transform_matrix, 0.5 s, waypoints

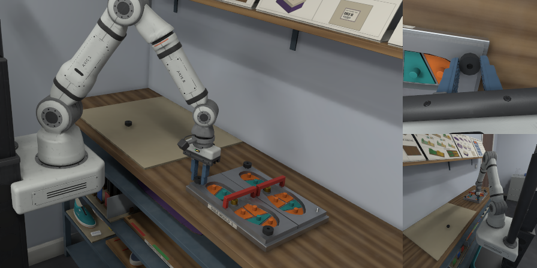R 372 -327 52, 0 1 -100, -24 97 1, 29. Base. Camera -442 -1271 763, 59 69 -41, 78 -62 9
matrix: -0.972 -0.236 0.002 0.372 -0.236 0.972 0.007 -0.327 -0.003 0.006 -1.000 0.052; gripper: 0.029
base: 0.000 0.000 0.000

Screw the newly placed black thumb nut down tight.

matrix: -0.855 0.518 0.003 0.371 0.518 0.855 0.004 -0.329 0.000 0.005 -1.000 0.053; gripper: 0.000
